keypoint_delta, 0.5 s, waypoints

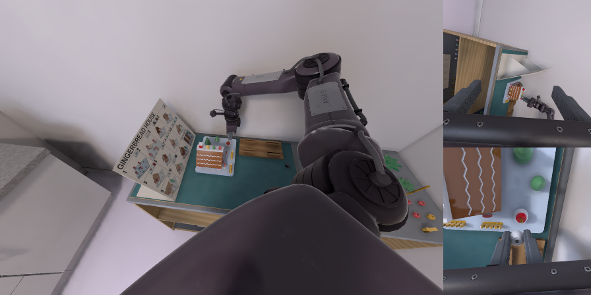R 47 589 541, 0 100 0, -1 0 100, 19. L -474 347 -180, 4 50 87, -10 -86 50, 110. Base. Head -38 52. Camera 712, 0 79 61, 100 0 0

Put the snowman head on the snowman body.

R493518507503500522493500482 L500500500 B501501500
